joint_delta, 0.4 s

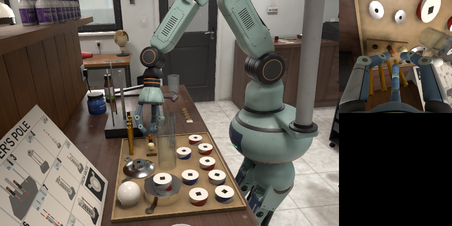R joints -6 22 117 38 34 -99, 453 136 83, 11 36 -93, 26 89 38, 27, tips 0 -22 147, 18 10 146, -19 11 146. Torso joints 314. Base. Camera 454 982 494, -8 -92 -39, -99 10 -3

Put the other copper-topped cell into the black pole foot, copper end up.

R501516502520487476499i500500500m500500500 B500500500
